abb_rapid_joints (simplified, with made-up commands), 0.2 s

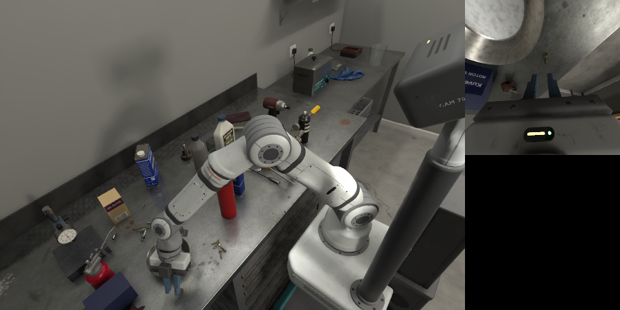R joints -50 37 98 37 43 -98, 369 508 57, -22 37 -90, -85 -52 0, 19. Torso joints 526. Base. Camera -51 585 853, 56 -53 -64, -74 -66 -10
MoveAbsJ [-49.9,36.7,98.5,36.9,42.6,-98.4], v10, fine, tool0;
g_MoveTo 19.5;
Set_torso [525.6];
Set_base [0.0,0.0,0.0];

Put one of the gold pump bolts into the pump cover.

MoveAbsJ [-48.5,36.5,101.1,38.3,41.3,-101.8], v100, fine, tool0;
